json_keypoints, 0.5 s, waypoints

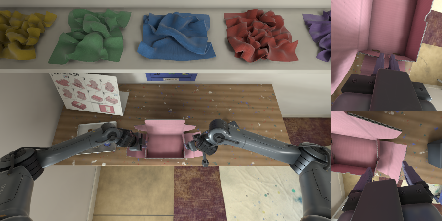R 329 -158 158, 17 4 -98, 33 -94 2, 86. L 331 129 78, 0 -35 -94, -100 0 0, 18. Base. Camera 216 0 937, 36 0 -93, 0 -100 0
{"right": {"points": [307.6, -162.9, 276.2, 311.0, -108.1, 157.1, 346.2, -207.7, 159.1]}, "left": {"points": [330.8, 170.6, 190.1, 312.3, 128.8, 77.6, 349.9, 128.9, 77.7]}, "base": [0.0, 0.0, 0.000]}

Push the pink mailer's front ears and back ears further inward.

{"right": {"points": [322.7, -168.3, 250.5, 280.1, -139.5, 129.9, 377.8, -179.7, 132.1]}, "left": {"points": [329.8, 170.0, 185.4, 310.5, 128.7, 72.7, 349.3, 128.8, 72.7]}}
